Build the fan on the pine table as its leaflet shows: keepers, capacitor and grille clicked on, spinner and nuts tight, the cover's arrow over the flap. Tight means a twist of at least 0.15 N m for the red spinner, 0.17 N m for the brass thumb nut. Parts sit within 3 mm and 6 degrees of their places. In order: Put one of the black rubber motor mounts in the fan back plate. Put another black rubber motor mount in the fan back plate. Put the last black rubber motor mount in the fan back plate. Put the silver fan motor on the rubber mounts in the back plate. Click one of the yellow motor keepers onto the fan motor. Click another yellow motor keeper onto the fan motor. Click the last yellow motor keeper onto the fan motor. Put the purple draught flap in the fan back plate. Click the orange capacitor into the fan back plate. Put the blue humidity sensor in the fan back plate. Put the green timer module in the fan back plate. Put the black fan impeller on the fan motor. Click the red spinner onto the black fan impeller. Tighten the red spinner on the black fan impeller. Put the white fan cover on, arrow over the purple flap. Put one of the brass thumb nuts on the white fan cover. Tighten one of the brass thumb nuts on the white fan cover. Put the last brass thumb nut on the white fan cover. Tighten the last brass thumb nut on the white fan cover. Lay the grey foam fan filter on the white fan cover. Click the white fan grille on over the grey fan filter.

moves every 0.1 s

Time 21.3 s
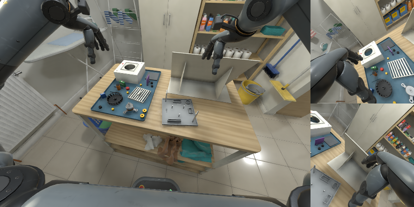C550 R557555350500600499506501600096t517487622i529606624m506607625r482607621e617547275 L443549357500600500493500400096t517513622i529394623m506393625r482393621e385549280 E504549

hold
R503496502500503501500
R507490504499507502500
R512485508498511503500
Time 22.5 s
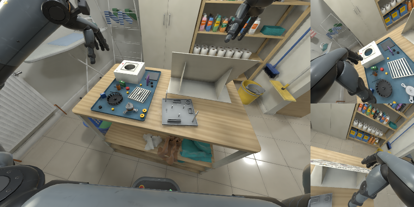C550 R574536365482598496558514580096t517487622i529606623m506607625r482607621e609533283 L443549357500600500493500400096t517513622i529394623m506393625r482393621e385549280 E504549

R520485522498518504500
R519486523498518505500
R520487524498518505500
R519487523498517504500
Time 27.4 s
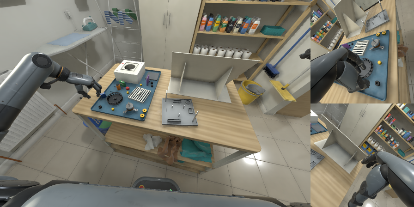C550 R610534307499600501509499600096t517487622i529606623m506607625r482607621e629556237 L417601348500600500408500460028t517475624i526431624m506431624r487460567e379576256 E504549

R503502487499495498500e500504490 L490523497499512500500e502504501
Re500501497 L493517498500508500500e501500500
R500500499500499500500 L497511498500505501500
hold
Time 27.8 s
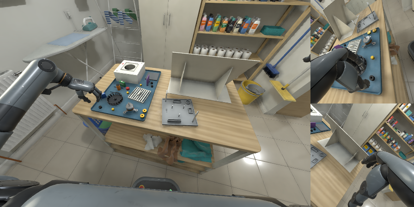C550 R611535305500600501506499600096t517487622i529606623m506607625r482607621e629558234 L414608346500600500405500470028t517475624i526431624m506431624r487460567e380578257 E504549

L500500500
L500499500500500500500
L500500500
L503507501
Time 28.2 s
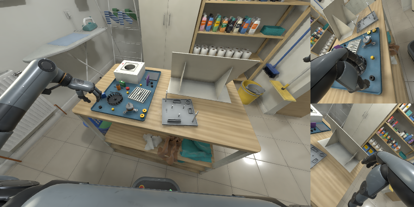C550 R611535305500600501506499600096t517487622i529606623m506607625r482607621e629558234 L414608347500600500404500471028t517475624i526431624m506431624r487460567e380578257 E504549

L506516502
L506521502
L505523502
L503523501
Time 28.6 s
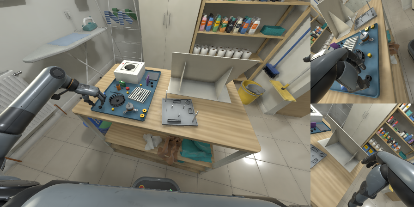C550 R611535305500600500506500600096t517487622i529606623m506607625r482607621e629558234 L417618347500600500404500471028t517475624i526431624m506431624r487460567e381581257 E504549

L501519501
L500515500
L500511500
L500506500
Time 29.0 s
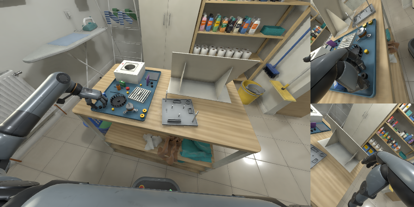C550 R611535305500600501506499600096t517487622i529606623m506607625r482607621e629558234 L417623348500600500404500471028t517476624i526431624m506431624r487460567e382583256 E504549

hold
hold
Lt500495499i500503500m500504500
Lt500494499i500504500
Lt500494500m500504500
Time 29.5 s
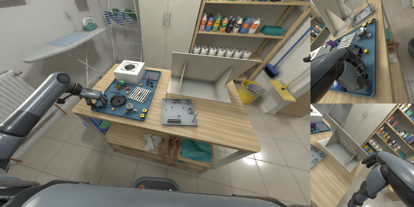C550 R611535305500600501506499600096t517487622i529606623m506607625r482607621e629558235 L417623348499600500404499471024t517473623i525433624m506434624r487460567e382583257 E504549

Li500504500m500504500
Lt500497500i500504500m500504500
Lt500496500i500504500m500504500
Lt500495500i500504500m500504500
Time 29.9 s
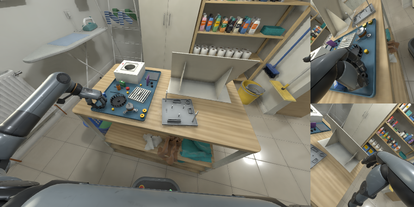C550 R611535305500600501506499600096t517487622i529606623m506607625r482607621e629558235 L417623348499600500404500471016t517470624i525437624m506438624r487460567e382583257 E504549

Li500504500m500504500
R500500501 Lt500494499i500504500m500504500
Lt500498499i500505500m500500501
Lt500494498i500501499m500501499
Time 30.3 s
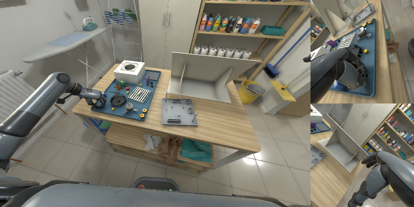C550 R611535305500600501506499600096t517487622i529606623m506607625r482607621e629558235 L417623348499600500404499471011t517469624i525441625m506441625r487460567e382583257 E504549

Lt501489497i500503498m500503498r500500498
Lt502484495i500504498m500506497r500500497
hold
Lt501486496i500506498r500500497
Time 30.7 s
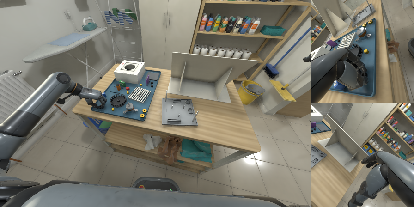C550 R611535305500600501506499600096t517487622i529606623m506607625r482607621e629558235 L417623348499600500404500471009t517466623i525440624m506441624r487460564e382583256 E504549

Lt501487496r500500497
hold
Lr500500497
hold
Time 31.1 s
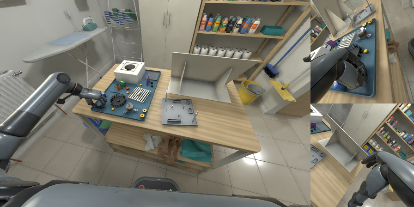C550 R611535305500600501506499600096t517487622i529606623m506607625r482607621e629558235 L417623348500600500404500471009t517466623i525440624m506441624r487460560e382584256 E504549

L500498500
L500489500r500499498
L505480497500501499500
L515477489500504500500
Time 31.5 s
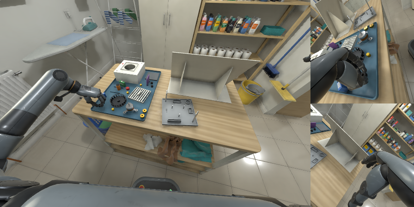C550 R611535305500600500506500600096t517487622i529606623m506607625r482607621e629558234 L418619347500600500404500471009t517466623i525440624m506441624r487459558e382582256 E504549

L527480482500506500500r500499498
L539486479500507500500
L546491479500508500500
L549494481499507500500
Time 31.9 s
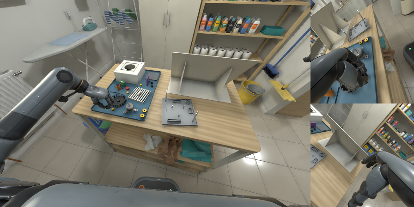C550 R611535305500600500506500600096t517487622i529606623m506607625r482607621e629558234 L436612338500600500402500483009t517466623i525440624m506441624r487458556e381582255 E504549

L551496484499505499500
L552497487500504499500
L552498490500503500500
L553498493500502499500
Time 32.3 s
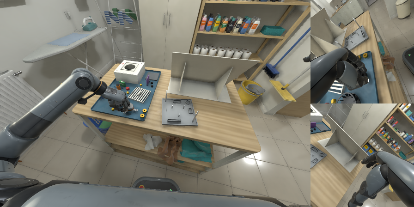C550 R611535305500600501506499600096t517487622i529606623m506607625r482607621e629558234 L456611333499600500401499488009t517466623i525440624m506441624r487458556e384584262 E504549

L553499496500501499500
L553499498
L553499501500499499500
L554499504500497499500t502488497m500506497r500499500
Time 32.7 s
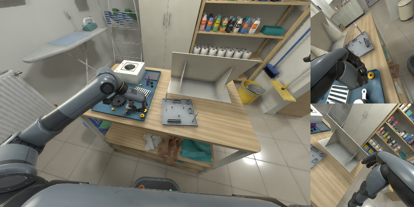C550 R611535305500600500506500600096t517487622i529606623m506607625r482607621e629558234 L480610332500600499401500488009t517466623i525440624m506441624r487458556e393588274 E504549

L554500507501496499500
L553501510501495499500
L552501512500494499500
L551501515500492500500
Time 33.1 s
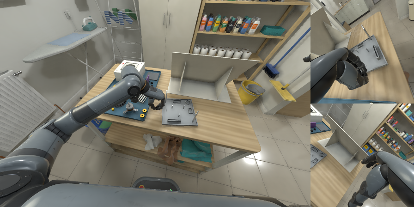C550 R611535305500600501506499600096t517487622i529606623m506607625r482607621e629558234 L506610336500600499402500480009t517466624i525440624m506442624r486457556e407591288 E504549

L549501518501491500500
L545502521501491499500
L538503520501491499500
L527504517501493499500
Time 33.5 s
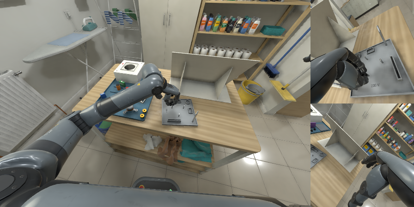C550 R611535305500600500506500600096t517487622i529606623m506607625r482607621e629558234 L525611344499600500405499468009t517466624i525440624m506442624r486457556e424591298 E504549

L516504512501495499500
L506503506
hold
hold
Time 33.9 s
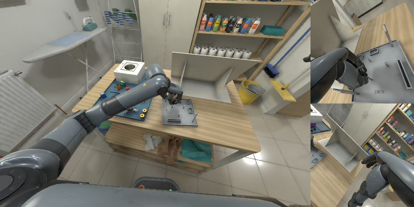C550 R611535305500600501506499600096t517487622i529606623m506607625r482607621e629558234 L528612346500600500406500465009t517466624i525440624m506442624r486457556e428591300 E504549

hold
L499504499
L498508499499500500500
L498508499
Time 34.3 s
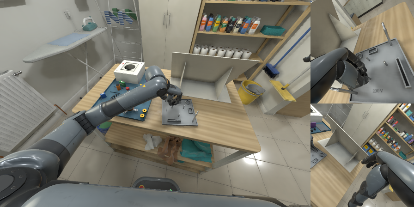C550 R611535305500600501506500600096t517487622i529606623m506607625r482607621e629558234 L527614346500600500406500465009t517466624i525440624m506442624r486457556e428591299 E504549

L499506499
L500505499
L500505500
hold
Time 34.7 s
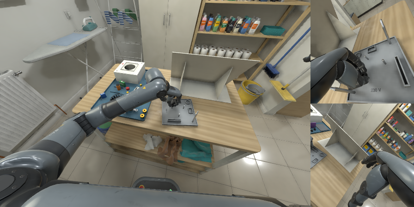C550 R611535305500600501506499600096t517487622i529606623m506607625r482607621e629558234 L527617346500600499406500465009t517466624i525440624m506442624r486457556e427592298 E504549

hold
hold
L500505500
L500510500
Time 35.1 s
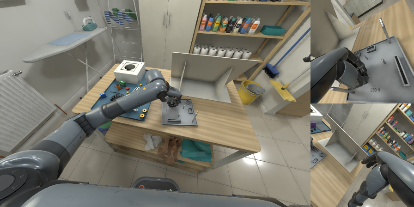C550 R611535305500600501506499600096t517487622i529606623m506607625r482607621e629558235 L527618346500600499406500465009t517466624i525440624m506442624r486457556e427593298 E504549

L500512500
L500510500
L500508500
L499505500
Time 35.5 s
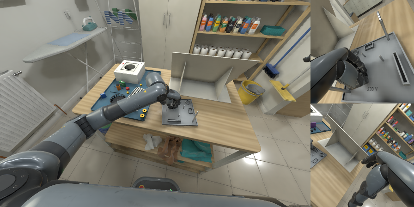C550 R611535305500600501506499600096t517487622i529606623m506607625r482607621e629558234 L527622346500600499406500465009t517466624i525440624m506442624r486457556e427594297 E504549

L499503500
hold
hold
L500501500
L500500500t500491497i500505498m500504498
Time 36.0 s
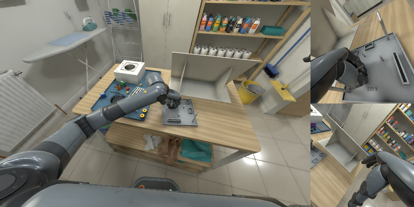C550 R611535305500600501506499600096t517487622i529606623m506607625r482607621e629558234 L527622346500600499406500465009t517466624i525440624m506442624r486457556e427594297 E504549

Lt500497499i500502499m500501499
Lt500501500i500499500m500499500
Lt500501500i500499500m500499500
Lt500502500i500498500m500498500
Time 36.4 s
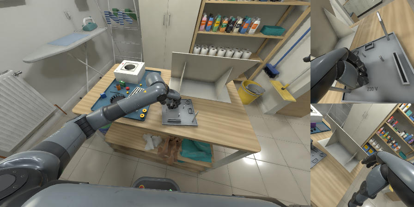C550 R611535305500600501506499600096t517487622i529606623m506607625r482607621e629558234 L527622346500600499406500465012t517468624i525439624m506440624r486457556e427594297 E504549

Lt500502500i500497500m500498500
Lt500506500i501494500m500495500r500501502
Lt500506500m500495500r500501505
Lt500506500i500498501r500501505
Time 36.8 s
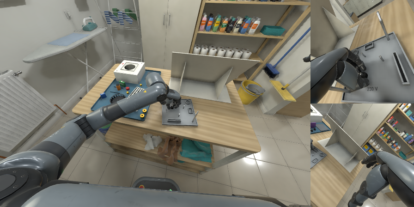C550 R611535305500600501506499600096t517487622i529606623m506607625r482607621e629558234 L527622346500600499406500465022t517473624i525433624m506435624r487458560e427594297 E504549

Lt500504500m500498501r500501505
L500498500r500501505
L500492500t500501500r500501504
L500484500t500498500r500501503
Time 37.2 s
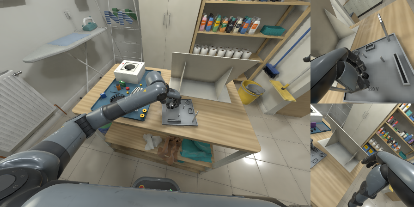C550 R611535305500600500506500600096t517487622i529606623m506607625r482607621e629558234 L527619346500600500406500465025t517475624i525434625m506434625r487459565e427594297 E504549

L500476500
L500470499r500500501
L500463500
L500458500
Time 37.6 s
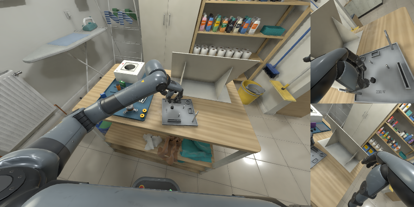C550 R611535305500600501506499600096t517487622i529606623m506607625r482607621e629558234 L527605346500600500406500465023t517473624i525434625m506434625r487460566e428589301 E504549

L500459500
L500463499
L500471500
L500480500
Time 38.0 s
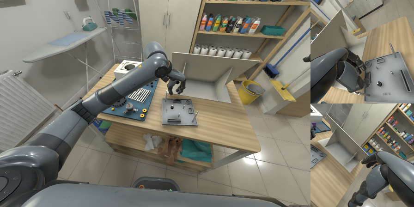C550 R611535305500600501506499600096t517487622i529606623m506607625r482607621e629558234 L527591346500600500406500465023t517473624i525434625m506434625r487460566e430582305 E504549

L500490500
hold
hold
hold
B500500504
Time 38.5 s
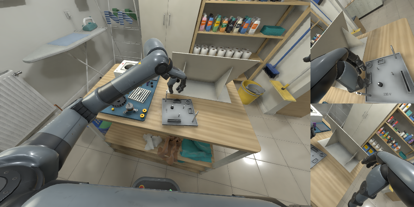C550 R611535305500600501506500600096t517487622i529606623m506607625r482607621e629558234 L527589346500600499406500465023t517473624i525434625m506434625r487460566e430581306 E504549

B500500515
B500500532
R498500502 L498500501 B500500548
L497500501500499499500 B500500560
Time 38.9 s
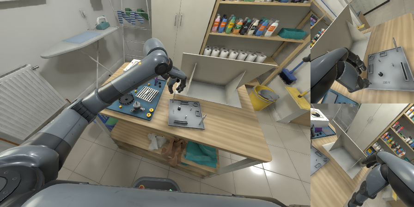C550 R611535306500600501506499600096t517487622i529606623m506607625r482607621e629558232 L527589346500600500406500465023t517473624i525434625m506434625r487460566e432581307 E504549

R497499501 L497500501 B500500567
B500500570
B500500569
R500500500 B500500563
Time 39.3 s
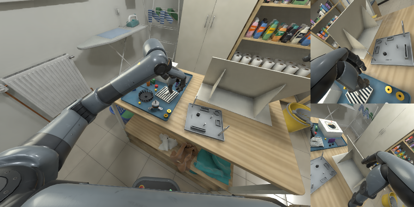C550 R610535305500600500506500600096t517487622i529606623m506607625r482607621e630558231 L527589346501600500407501464023t517473624i525434625m506434625r487460566e432581307 E504549

R500500500 B500500554
B500500542
B500500527
R502500498 B501500510
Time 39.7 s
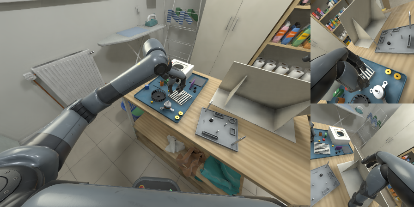C550 R610535306500600500506500600096t517487622i529606623m506607625r482607621e630558234 L527589346501600499407501464023t517473624i525434625m506434625r487460566e430582305 E504549

L503500499 B509500500
L503500499 B521500498
B527500499
B522500500
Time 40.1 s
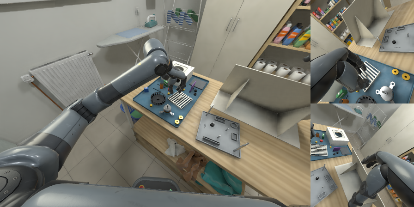C550 R611535305500600500506500600096t517487622i529606623m506607625r482607621e629558233 L527589345501600499407500464023t517473624i525434625m506434625r487460566e430581304 E504549

B510500499
B502500496
L500495491501501500500 B499500489
L500497496 B499500480
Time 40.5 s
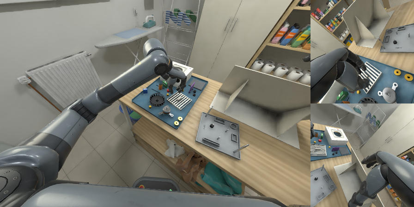C550 R611535305500600501506499600096t517487622i529606623m506607625r482607621e629558237 L527589346501600500406501465023t517473624i525434625m506434625r487460566e430582306 E504549

R501501502 B500500472
L501502504 B500500466
B500500460
B500500454
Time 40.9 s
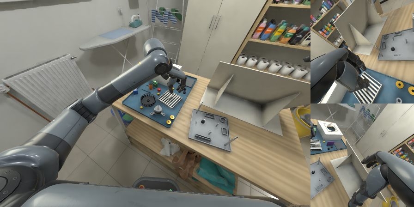C550 R611535305500600500506500600096t517487622i529606623m506607625r482607621e629558234 L527589345501600499406500465023t517473624i525434625m506434625r487460566e430581305 E504549

R501499497 B500500448
L501500500 B500500443
L501501501 B500500438
B500500433
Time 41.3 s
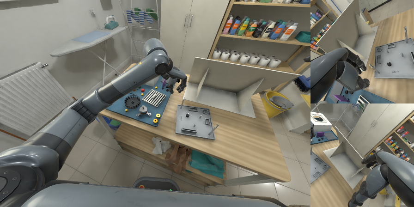C550 R611535305500600500506500600096t517487622i529606623m506607625r482607621e629558237 L527589346501600499406500465023t517473624i525434625m506434625r487460566e428581303 E504549

R500500498500501500500 B500500428
B500500424
B500500422
B500500420
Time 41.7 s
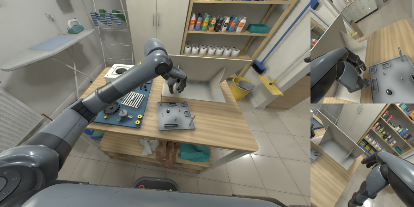C550 R611535305500600500507500600096t517487622i529606623m506607625r482607621e629558238 L527589346501600499406500465023t517473624i525434625m506434625r487460566e428581304 E504549

B500500417
L500500499 B500500415
B500500415
B500500416
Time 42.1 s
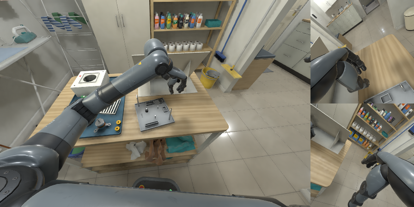C550 R611535305500600500507500600096t517487622i529606623m506607625r482607621e629558234 L527589346500600499406500465023t517473624i525434625m506434625r487460566e430581306 E504549

B500500417
B500500417
B500500419
B500500422
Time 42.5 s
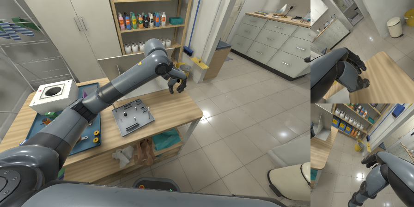C550 R611535305500600500507500600096t517487622i529606623m506607625r482607621e629558238 L527589345500600499406500465023t517473624i525434625m506434625r487460566e428581303 E504549

B500500426
B500500429
B500500434
B500500439
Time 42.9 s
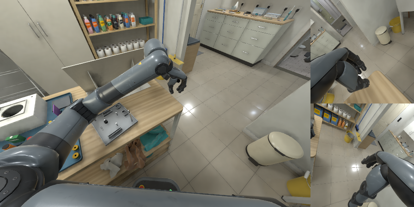C550 R611535305500600500507500600096t517487622i529606623m506607625r482607621e629558237 L527589346500600499406500465023t517473624i525434625m506434625r487460566e428581304 E504549

B500500444
B500500449
L499499500 B500500456
R499499501 B500500463
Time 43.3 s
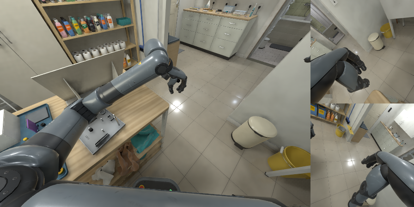C550 R611535305500600500507500600096t517487622i529606623m506607625r482607621e629558236 L527589346500600499406500465023t517473624i525434625m506434625r487460566e429581305 E504549

B500500469
B500500476
R499500500 L499500500 B500500483
R499500501500499500500 L498500501 B500500490
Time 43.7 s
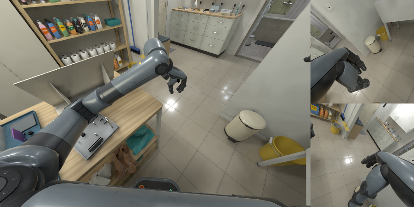C550 R611535305500600500506500600096t517487622i529606623m506607625r482607621e629558235 L527589346500600499406500465023t517473624i525434625m506434625r487460566e430581305 E504549

hold
R499500500
hold
hold
L500500499
